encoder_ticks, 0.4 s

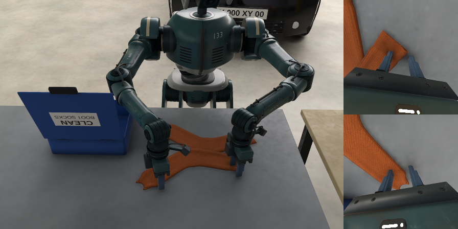R joints 84 16 -84 50 -97 89 -71, 613 -147 19, 1 0 -100, 96 26 1, 42. L joints 88 23 -95 73 91 -84 -24, 547 111 14, -1 -1 -100, 97 26 -1, 43. Torso joints 308. Base. Camera 1330 -73 831, -80 -3 -60, -3 100 -1
3003,2234,1088,2622,941,3060,1236,42,3049,2307,972,2881,3078,1090,1770,43,308,0,0,2048

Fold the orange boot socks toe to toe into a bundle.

2998,2230,1087,2612,939,3054,1231,42,3040,2305,970,2876,3073,1097,1770,43,307,0,0,2048
